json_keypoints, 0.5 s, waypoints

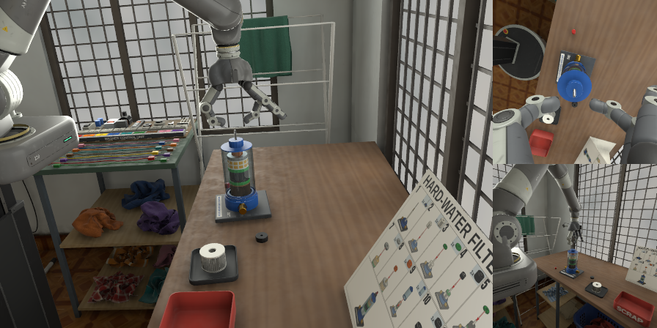R 574 237 1101, 0 0 -100, 91 42 0, 48, tips 0 -37 158, 30 123 158, 0 35 161, -30 124 157. Base. Camera 844 -839 1437, -21 90 -38, 98 19 -8
{"arm": {"points": [574.5, 236.9, 1220.9, 543.5, 222.7, 1100.9, 605.3, 251.2, 1100.8], "thumb": [0.0, -36.7, 157.8], "index": [30.3, 123.2, 158.4], "middle": [0.0, 34.6, 160.6], "ring": [-30.3, 124.5, 157.2]}, "base": [0.0, 0.0, 0.000]}

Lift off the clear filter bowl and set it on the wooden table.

{"arm": {"points": [573.8, 236.3, 1162.3, 542.6, 222.1, 1042.4, 604.7, 250.7, 1042.3], "thumb": [0.0, -37.2, 158.3], "index": [30.3, 125.2, 156.5], "middle": [0.0, 34.7, 160.5], "ring": [-30.3, 124.5, 156.9]}, "base": [0.1, 0.0, 0.000]}
